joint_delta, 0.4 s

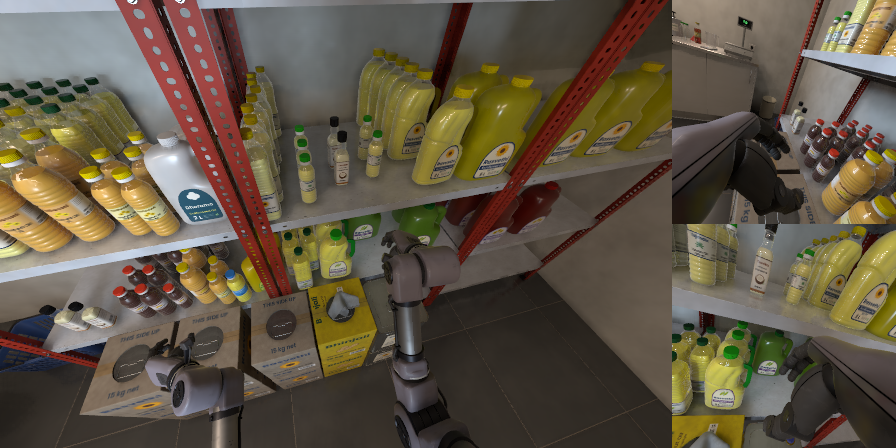R joints 22 -6 118 -10 -92 24, 559 -251 1088, 24 21 -95, 90 -42 13, 57, tips 15 11 124, 24 83 125, 5 83 125, -11 40 66, -27 37 59. L joints -2 -3 100 -52 -59 124, 514 366 949, 79 7 -61, 9 -100 0, 49, tips 15 -15 125, 23 -79 126, 5 -78 125, -11 -40 67, -27 -37 59. Torso joints 520. Base. Camera 236 -19 1632, 65 -16 -74, -24 -97 0

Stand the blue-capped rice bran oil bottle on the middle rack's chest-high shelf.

R400508524468622663482t500509499i500493500m500494499r500500500l500500500 L500500500500501501496t500498500i500502500m500501500r500500500l500500501 B500500500
